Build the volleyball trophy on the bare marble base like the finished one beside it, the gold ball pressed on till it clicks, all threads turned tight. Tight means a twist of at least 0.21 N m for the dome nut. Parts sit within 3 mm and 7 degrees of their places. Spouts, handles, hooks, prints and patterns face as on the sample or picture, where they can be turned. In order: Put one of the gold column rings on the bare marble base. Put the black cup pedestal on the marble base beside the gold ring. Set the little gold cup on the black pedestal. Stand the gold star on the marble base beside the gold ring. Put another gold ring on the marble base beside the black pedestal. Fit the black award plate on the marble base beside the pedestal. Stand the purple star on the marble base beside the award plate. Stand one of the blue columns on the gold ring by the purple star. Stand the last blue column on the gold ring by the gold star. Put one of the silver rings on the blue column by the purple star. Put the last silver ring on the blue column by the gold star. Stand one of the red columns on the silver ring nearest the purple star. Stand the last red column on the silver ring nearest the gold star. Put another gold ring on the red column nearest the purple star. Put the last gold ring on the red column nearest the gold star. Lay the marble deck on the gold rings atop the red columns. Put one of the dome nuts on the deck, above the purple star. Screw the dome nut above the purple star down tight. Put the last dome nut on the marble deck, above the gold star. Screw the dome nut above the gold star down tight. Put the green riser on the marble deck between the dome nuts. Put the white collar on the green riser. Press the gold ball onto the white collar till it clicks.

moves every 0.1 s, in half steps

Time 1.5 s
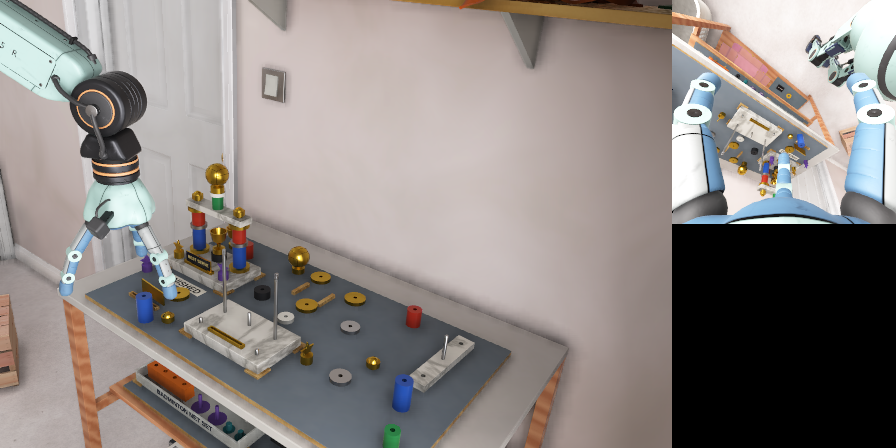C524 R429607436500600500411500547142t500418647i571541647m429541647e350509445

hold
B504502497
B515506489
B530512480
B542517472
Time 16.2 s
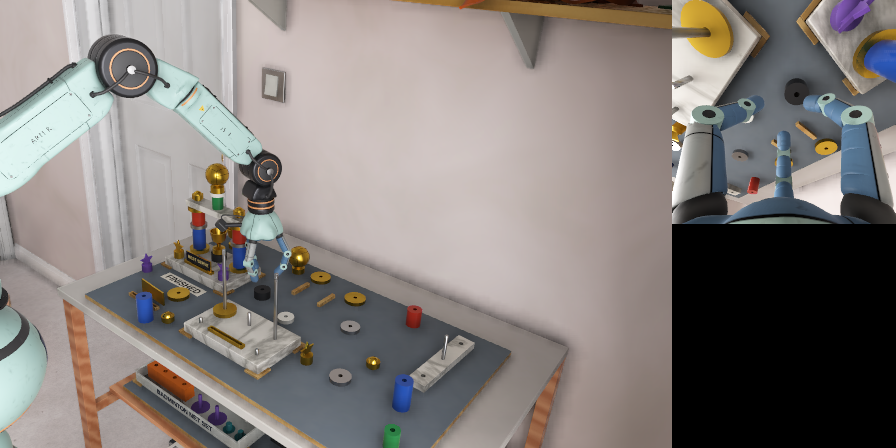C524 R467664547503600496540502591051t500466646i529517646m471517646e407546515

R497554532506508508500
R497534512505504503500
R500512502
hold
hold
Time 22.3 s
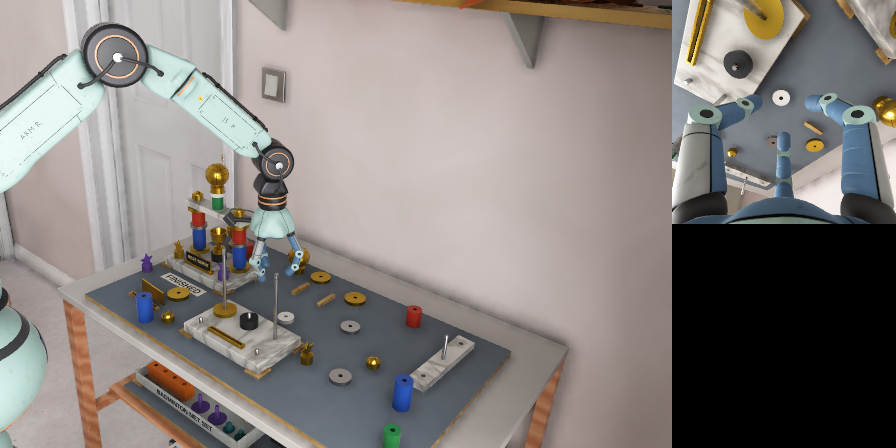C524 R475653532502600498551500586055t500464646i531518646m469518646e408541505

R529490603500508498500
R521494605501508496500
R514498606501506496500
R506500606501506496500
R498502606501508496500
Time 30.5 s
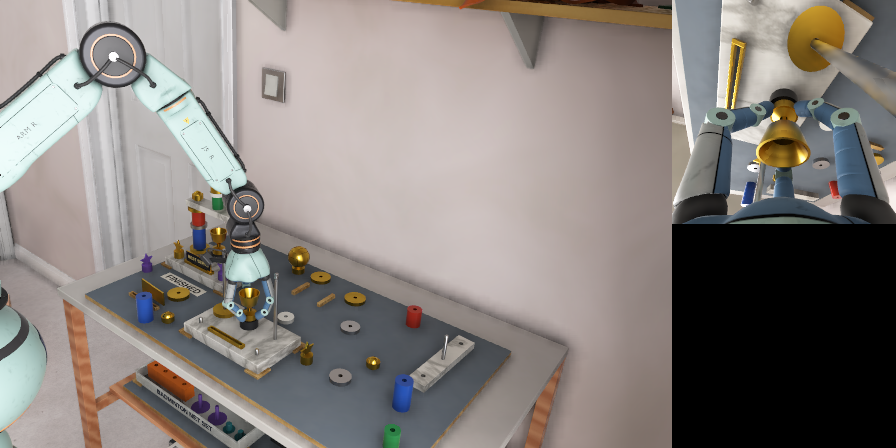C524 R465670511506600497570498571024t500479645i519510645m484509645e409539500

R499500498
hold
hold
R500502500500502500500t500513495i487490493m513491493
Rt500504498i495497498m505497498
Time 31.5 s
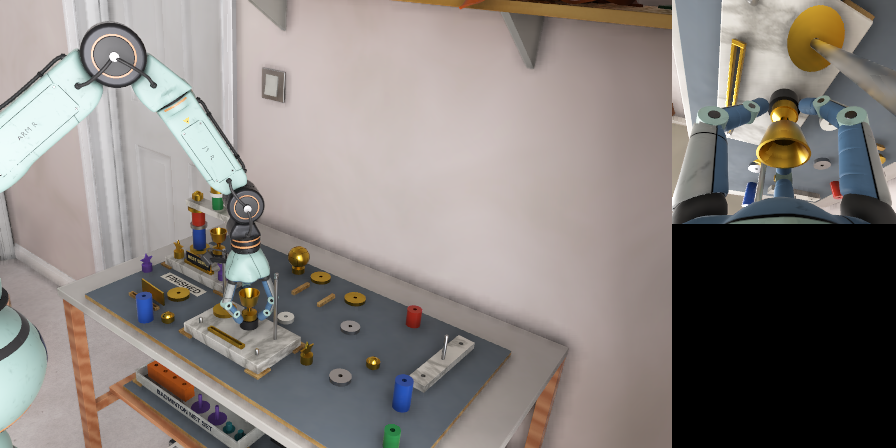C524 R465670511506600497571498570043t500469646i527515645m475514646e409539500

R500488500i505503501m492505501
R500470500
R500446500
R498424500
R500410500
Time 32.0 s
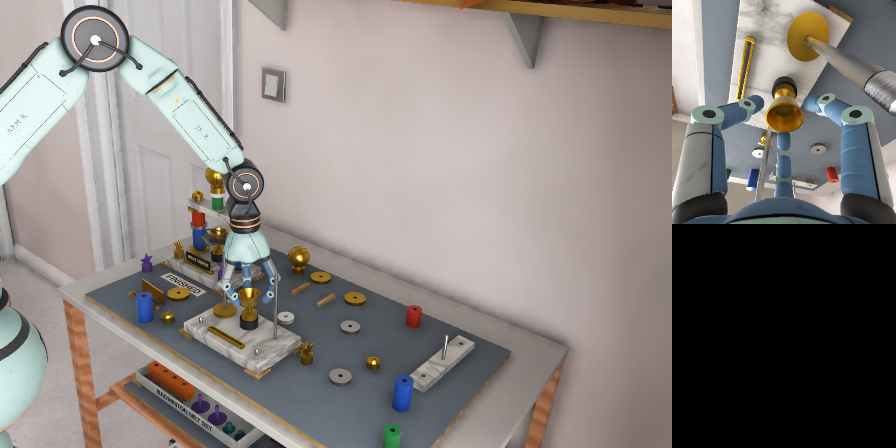C524 R464656511506600497571498570052t500466647i529517646m470517647e403532498

R500404500
R500404500
R500406500i501501500
R500422500
R502442500
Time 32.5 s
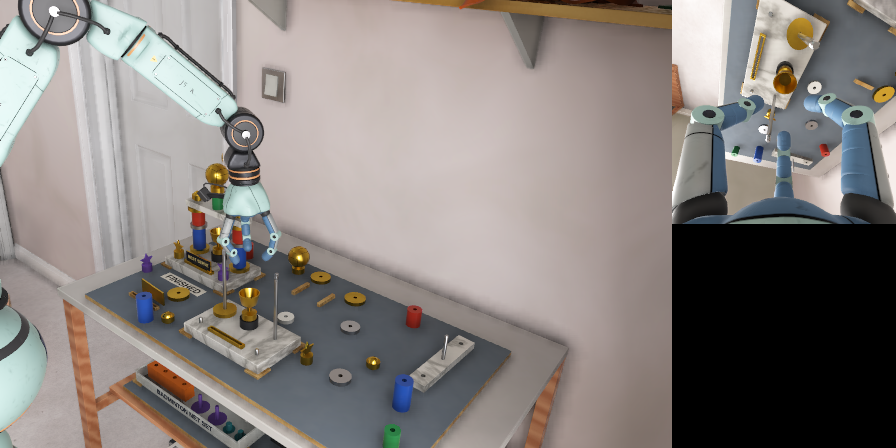C524 R464632511506600497571498570053t500466647i530517646m470517647e391522493

R502466500
hold
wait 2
R500500500
hold
B500497500
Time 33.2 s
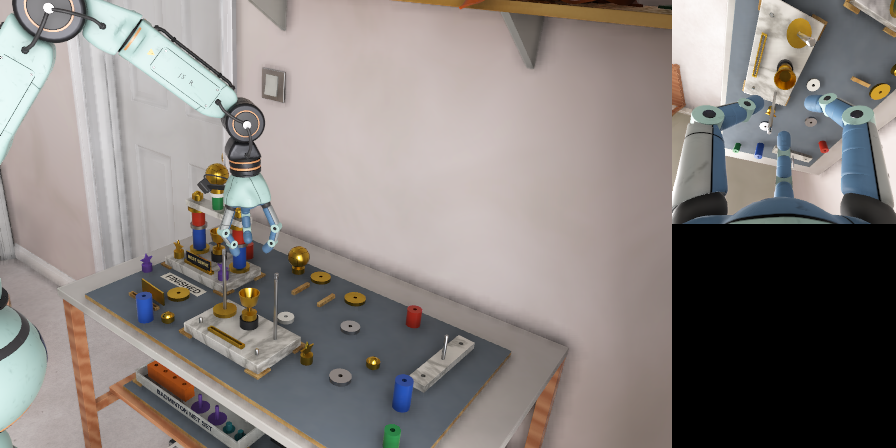C524 R465630511506600496571498570053t500466647i530518646m470517647e390521493

B500493500
B499489500
B499486500
B500482500
B500478500
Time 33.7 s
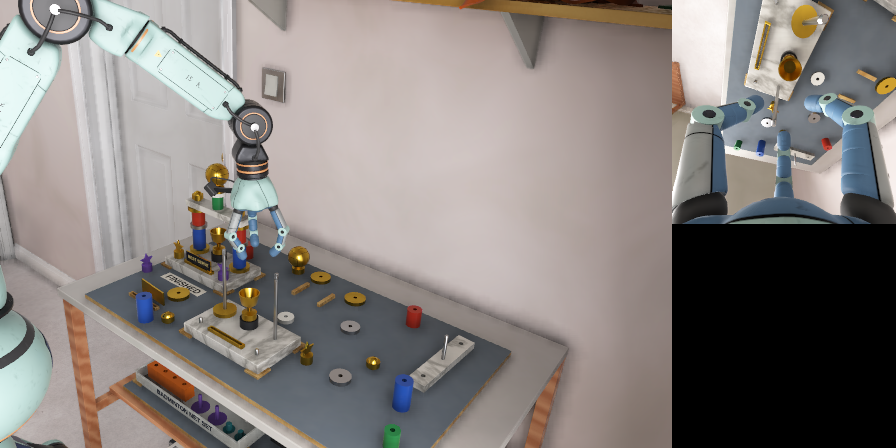C524 R469629507506600496571498570053t500466647i530518646m470517647e394521489

B500474500
B500471500
B499469500
B499467500
B500465500
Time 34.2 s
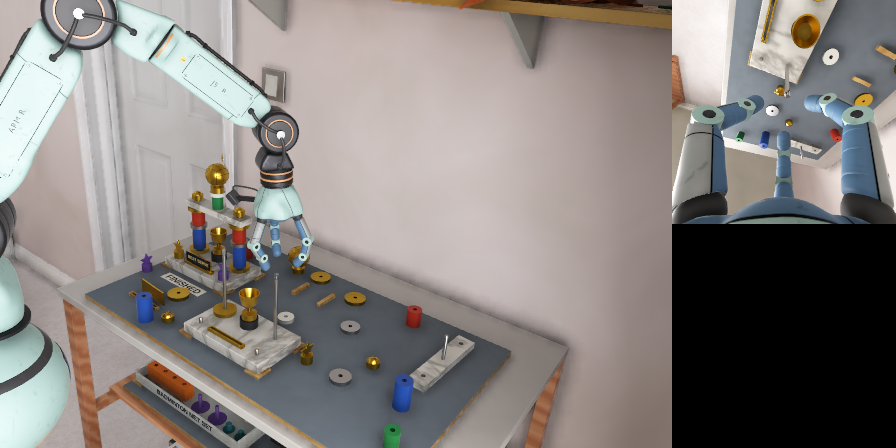C524 R482630497506600496571498570053t500466647i530518646m470517647e407521479

B500463500
B499462500
B499462500
B500462500
B500462500
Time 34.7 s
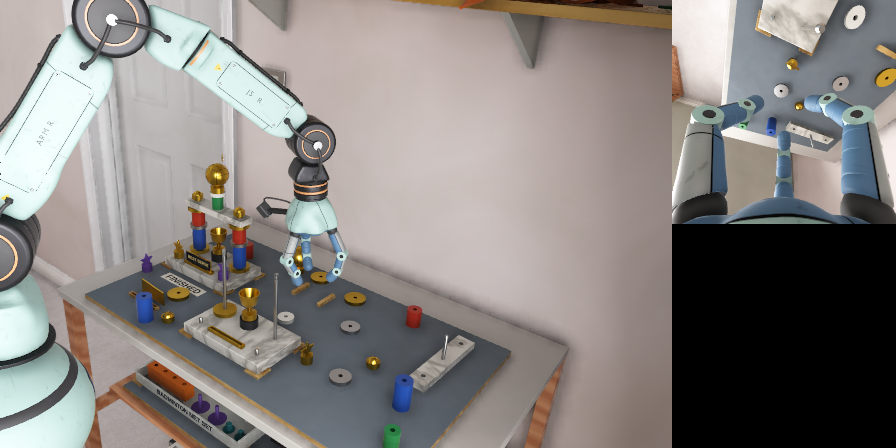C524 R498629484506600497571498570053t500466647i530518646m470517647e423521466

B499464500
B499466500
B500468500
B500470500
B500473500
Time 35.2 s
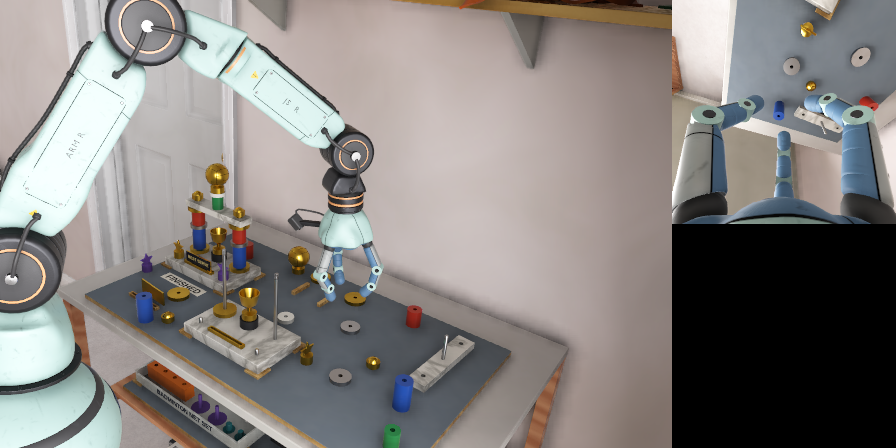C524 R513630473506600496571498570053t500466647i530518646m470517647e438521455

B500476500
B499479500
B499482500
B500487500
B500491500
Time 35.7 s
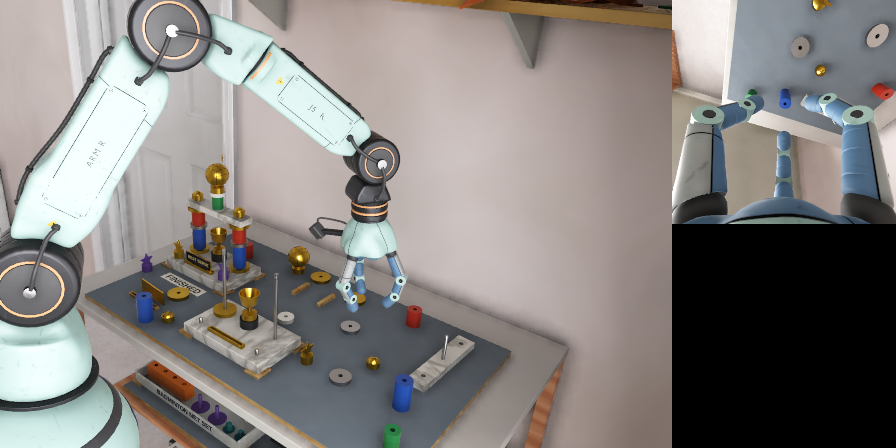C524 R522630466506600497571498570053t500466647i530518646m470517647e447521448

B500495500
hold
hold
hold
R498490501500492500500
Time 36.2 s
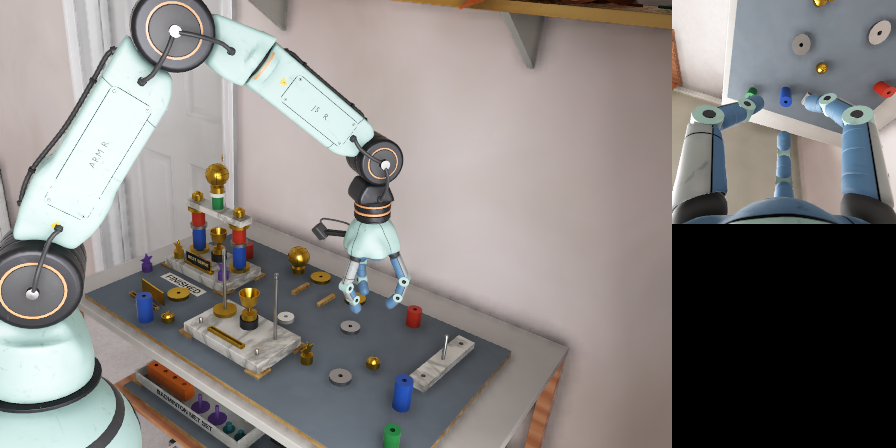C524 R522630466506600496571498570053t500466647i530518646m470517647e447521447

R495482505500484502500t500501500
R487484513500474502500t500507498i493496498m508495498
R479494520498468501500t500502500i497498500m502499500
R476504523498464501500t500508498i490494497m510494497
R476514525499462504500t500498501i501501501m498501501
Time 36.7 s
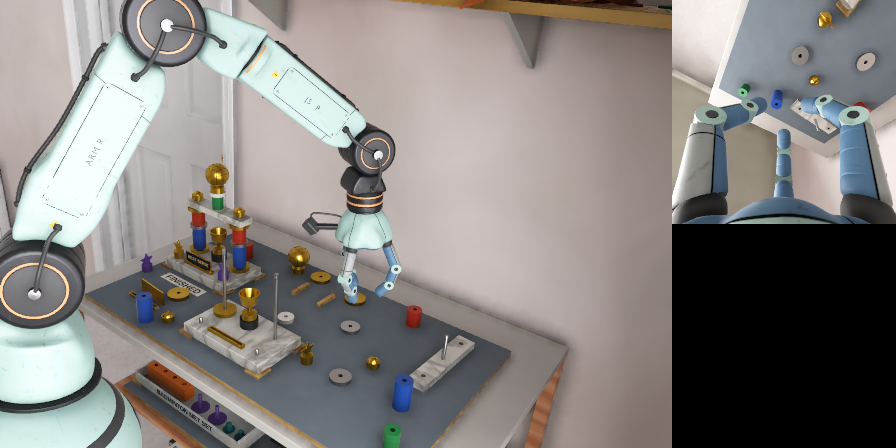C524 R519627469506600497554500584044t500470646i526515646m474515646e444520448

R476520523499462504500m497502501
R477524521500462502500
R477526521500462502500i502501501
R477528521500462502500
R477528521500464502500
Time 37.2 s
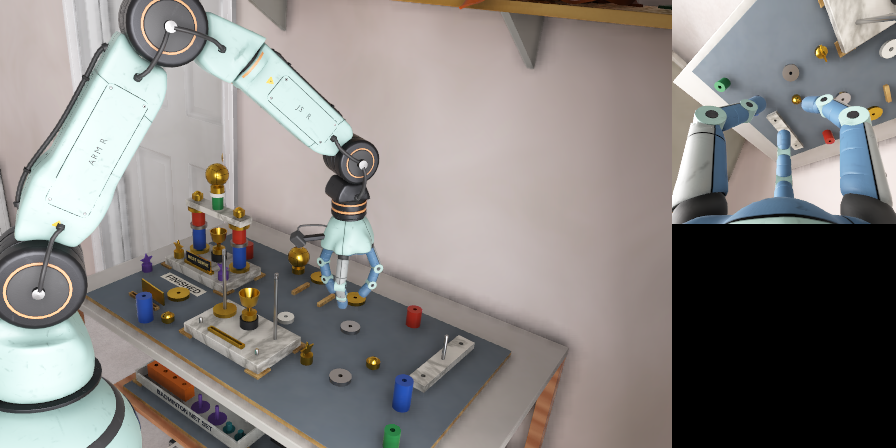C524 R513633475504600497521502598047t500468647i527516647m473516647e444520450

R477528521500462502500
R479530522500462502500
R479530522500464502500
R479530522500464502500
R477532519500462502500
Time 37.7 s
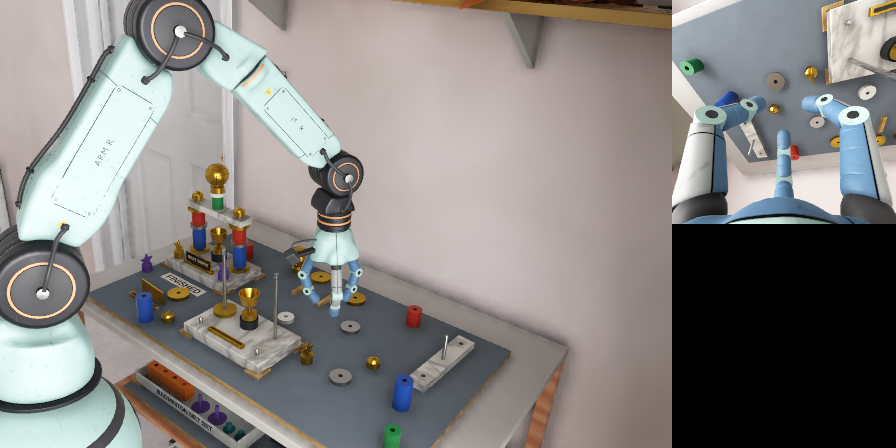C524 R506641481503600498486503599047t500468647i528516647m473516647e445522454

R479532520501462502500
R479532520501462502500
R479534520500462502500
R479536520500462502500
R481536520501464502500
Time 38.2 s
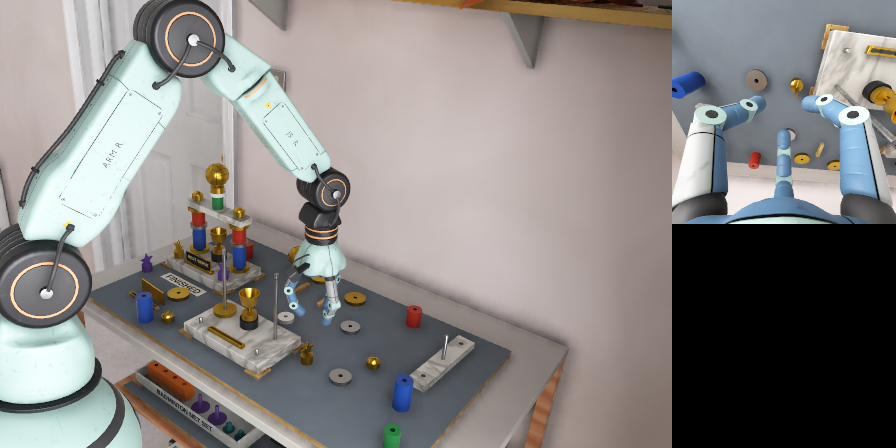C524 R500651487501600499448502586048t500468647i528516647m473516647e447525458

R481540518501462502500
R485542513500464500500
R487546511500466500500
R492540508502472500500
R495530503501480502500
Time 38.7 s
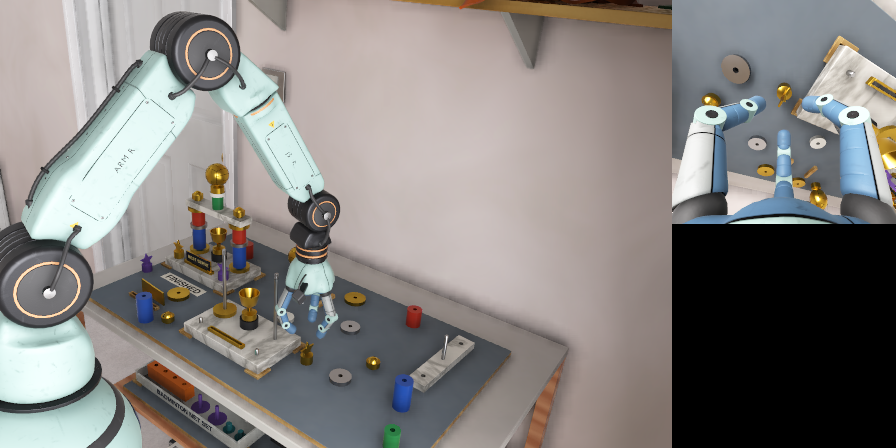C524 R496663491500600500423501564048t500468647i528516647m473516647e452530463

R498516500500490500500
hold
R500498500500500500500
hold
hold
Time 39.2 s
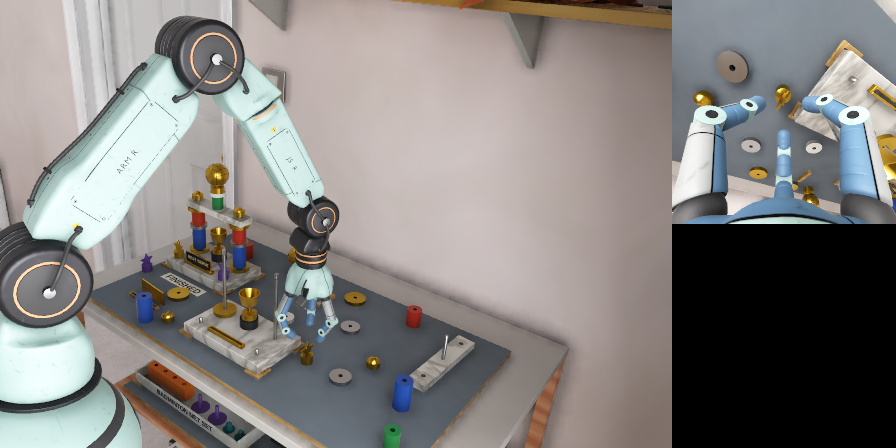C524 R496665491500600499420500561048t500468647i528516647m473516647e453531464

R502516500
R502532500
R502552500
R502564500t500505500i495497500m504498500
R500556500
